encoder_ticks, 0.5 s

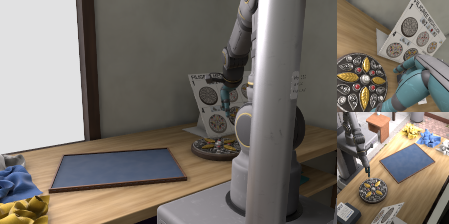R joints 10 1 -25 121 -11 21 11, 412 -248 169, -1 -5 -100, 79 -62 3, 54, tips 12 -6 104, 13 84 105, 5 37 62. Torso joints 505. Base. Camera -282 471 373, 80 -56 -21, -57 -82 0
2160,2057,1763,3422,1924,2282,2176,54,12,-6,104,13,84,105,5,37,62,505,0,0,2048

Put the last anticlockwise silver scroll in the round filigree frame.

2164,2049,1762,3417,1937,2293,2157,53,12,-6,104,13,84,105,5,37,62,505,0,0,2048
